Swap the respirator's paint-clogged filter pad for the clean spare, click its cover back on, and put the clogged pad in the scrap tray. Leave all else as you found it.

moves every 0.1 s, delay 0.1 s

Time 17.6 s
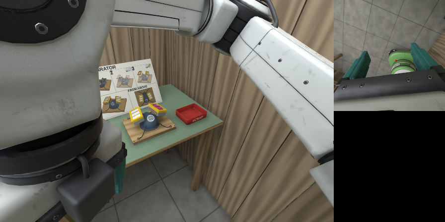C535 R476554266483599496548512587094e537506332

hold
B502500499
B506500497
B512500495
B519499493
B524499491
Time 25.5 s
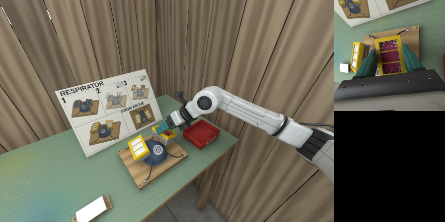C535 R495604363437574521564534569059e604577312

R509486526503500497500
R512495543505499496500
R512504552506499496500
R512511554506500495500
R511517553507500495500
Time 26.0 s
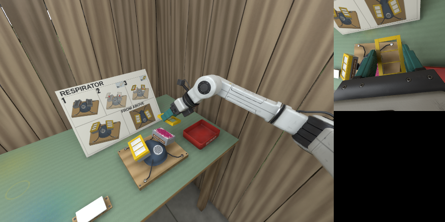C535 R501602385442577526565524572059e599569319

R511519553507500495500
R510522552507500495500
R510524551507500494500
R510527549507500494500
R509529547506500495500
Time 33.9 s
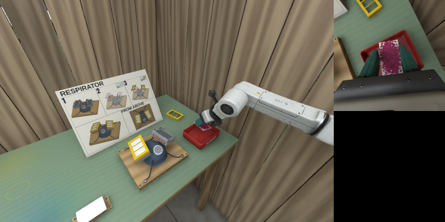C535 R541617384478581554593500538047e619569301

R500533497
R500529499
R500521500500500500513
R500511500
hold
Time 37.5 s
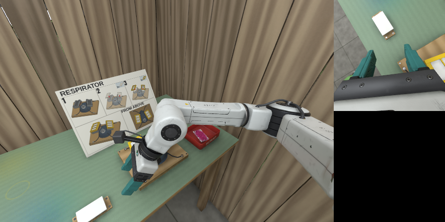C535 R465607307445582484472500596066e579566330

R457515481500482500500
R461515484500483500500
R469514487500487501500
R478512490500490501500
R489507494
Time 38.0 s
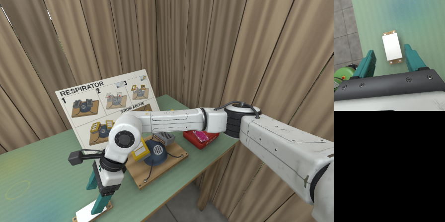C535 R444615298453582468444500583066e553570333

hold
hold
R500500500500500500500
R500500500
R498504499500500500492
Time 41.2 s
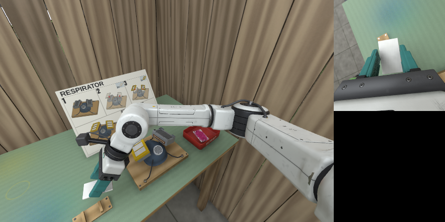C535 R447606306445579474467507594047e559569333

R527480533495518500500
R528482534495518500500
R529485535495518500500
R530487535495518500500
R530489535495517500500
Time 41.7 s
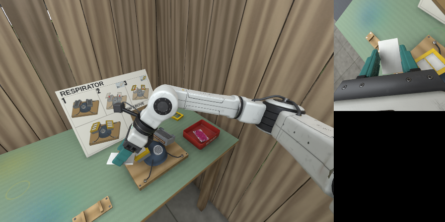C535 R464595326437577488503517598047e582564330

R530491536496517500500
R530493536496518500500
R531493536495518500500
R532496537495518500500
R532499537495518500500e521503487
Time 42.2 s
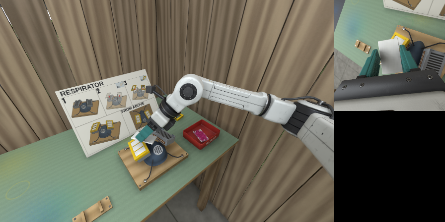C535 R481592346435576502534526590047e597562323

R531502537496518500500
R530506536496517500500
R527514531496517500500
R521523524496516500500
R510523512497511500500
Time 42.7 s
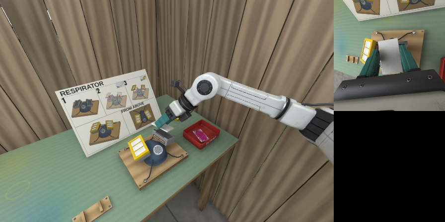C535 R494596362438577515558533575047e604564318

R502520502498506500500
R498511498
R499504498
hold
hold
R499502499
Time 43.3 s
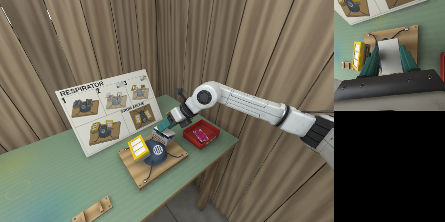C535 R496603363439577518564535569047e605568316

R499504498501500500500
R498505498
R499505498
R499504498
R499503499500500500510
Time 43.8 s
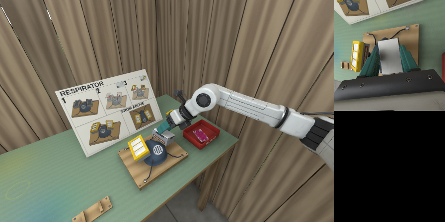C535 R495605362439577519564534569047e605569315

hold
hold
hold
hold
hold
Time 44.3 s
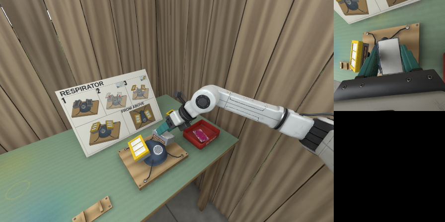C535 R495606362439577519564534569057e604570315

hold
hold
R504489506501500499519
R508480516502500499500
R512483532504500497500
R513495546506499496500
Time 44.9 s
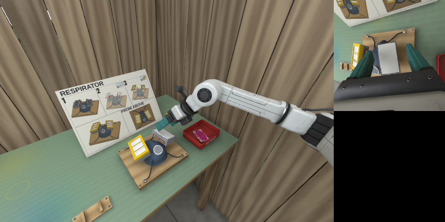C535 R498601369441578521564530570076e604565317

R513504553507499495500
R513510554507500495500
R513514554507500495500
R513516553507500496500
R511518552508500496500
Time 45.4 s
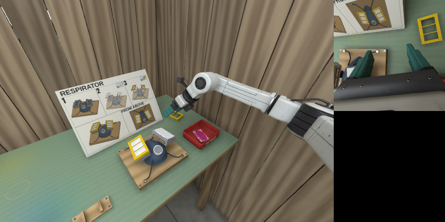C535 R505606398447580529565516574076e596563324

R511520552508500495500
R511523549507500495500
R510523544507500495500
R507521534506500496500
R505517523505500497500
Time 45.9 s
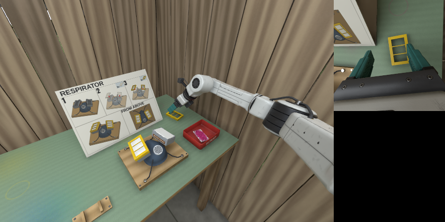C535 R510616420453580537565503576076e584565329

R504510512
hold
hold
hold
R496508503500501500494
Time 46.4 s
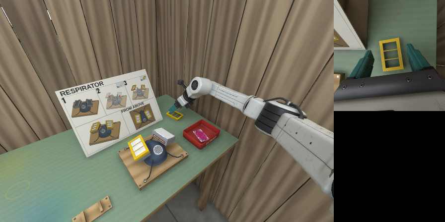C535 R511620425454579540565500576076e579566330

R494516505
R495517503
R499513502
R500512501
R500512500
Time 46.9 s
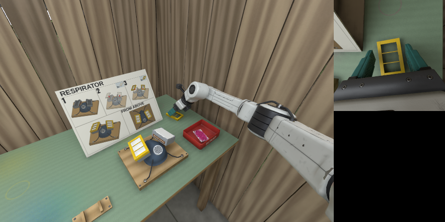C535 R509627426455580540566500575070e574569330

R500509499
R500505500
R500502500
hold
R500500500500500500460
R500500500500500500460
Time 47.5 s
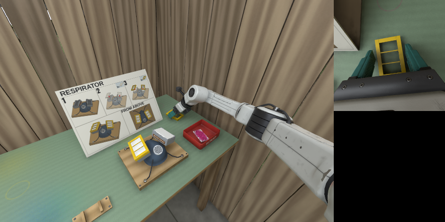C535 R509631426455580540566500575070e573571330

R500500500500500500460
R500499499500500500460
R500499500500500500460
R500500500500500500490
R500500500500500500490
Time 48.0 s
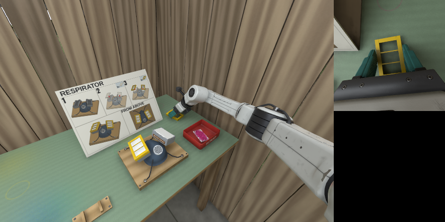C535 R509631426455580540566500575059e573571330

R500499500500500500490
hold
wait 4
R500488497499500501500
R499475492498500502500
R497467479495500503500
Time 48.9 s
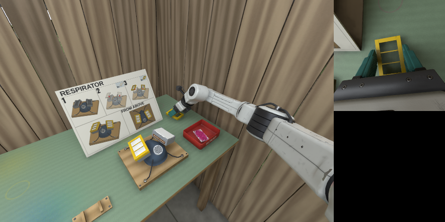C535 R509627425454579540566501575059e574570330

R494467466492500505500
R492469459491500505500
R491472455491500505500
R490474452491500506500
R491475451490500506500
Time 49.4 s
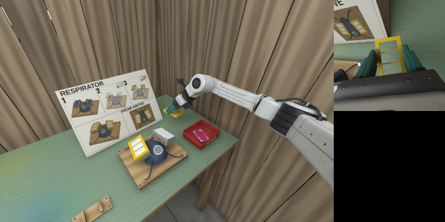C535 R505611406448580530566516573059e588565327

R490478451490499506500
R489480450490499505500e517503489
R489483449491500505500
R489486449491500505500
R488493452491500505500
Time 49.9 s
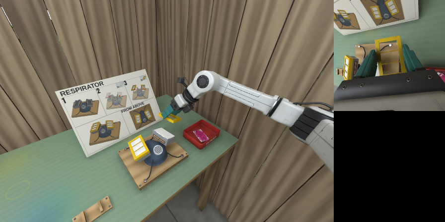C535 R500600380440578518564534569059e599565321

R488501459492500505500
R491509473495499504500
R494513486
R496510494
R499504498499500500500
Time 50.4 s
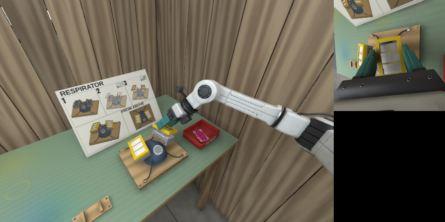C535 R495603365435575510561544566059e603571316

hold
hold
R500502500
R500504499
R500502496501500500500
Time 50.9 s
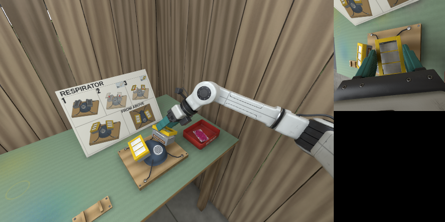C535 R495604365435575510561544565059e602571316

R500500493502501500500
R500501494505501499500
R499504496508501498500
R498506497507501498500
R498507499505501499500
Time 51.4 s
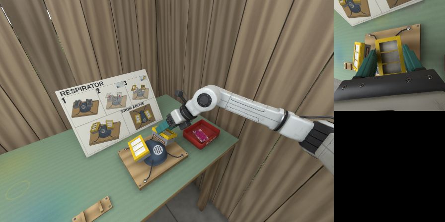C535 R494606362437575519563536568059e605572314

R498507499503501499500
R499506498
R498509498
R497512497
hold
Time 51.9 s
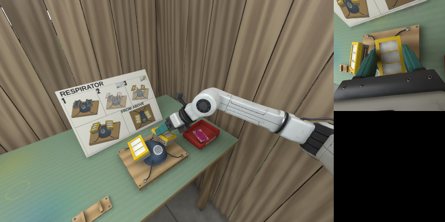C535 R494607362437574523564534569059e605573313

hold
R499507499
R499503500499499499500
R500500500
R500498501
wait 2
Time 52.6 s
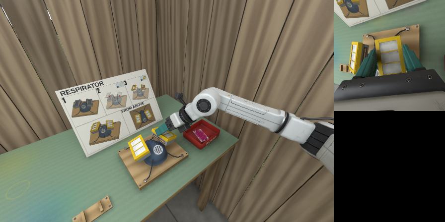C535 R494607362437575522564534569059e605572314

R500500500500500500500
hold
hold
hold
R500500500500500500512
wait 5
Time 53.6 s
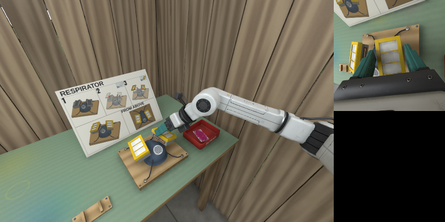C535 R494607362437575522564534569071e605572314

R501495501500500500524
R504484504
R507473505
R511464501
R514461495
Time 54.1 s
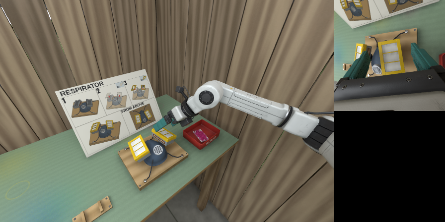C535 R497597364437575522564534569094e607566315

R517464490
R518472487
R518484487
R514494490
R507499494
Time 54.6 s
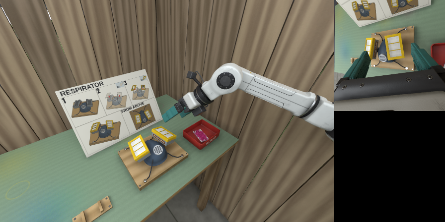C535 R506584358437575522564533569094e615560310

hold
hold
hold
hold
hold
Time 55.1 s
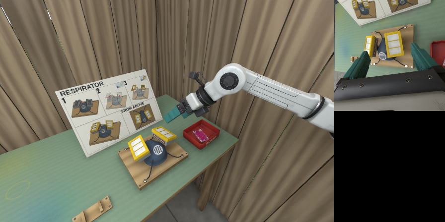C535 R506584357437575522564534569094e615560310

hold
hold
hold
hold
hold
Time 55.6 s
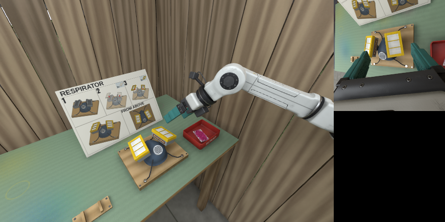C535 R506584357437575522564534569094e615560310

done
